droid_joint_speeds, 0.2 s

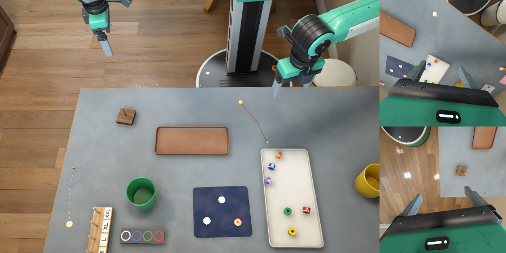R joints -31 87 58 109 96 -116 103, 401 -567 295, -1 0 -100, 100 9 -1, 110. L joints 105 11 -94 79 -75 92 -98, 614 -34 260, 0 0 -100, -24 97 0, 86. Torso joints 595. Base. Camera 1136 -323 1016, -49 -1 -87, 6 100 -4

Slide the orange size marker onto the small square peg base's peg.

[-0.01, -0.06, -0.06, -0.04, 0.02, 0.11, 0.23, 0.00, -0.17, -0.08, -0.15, -0.16, -0.16, -0.17, 0.33, 0.27, 0.000, 0.000, 0.000, 0.00]
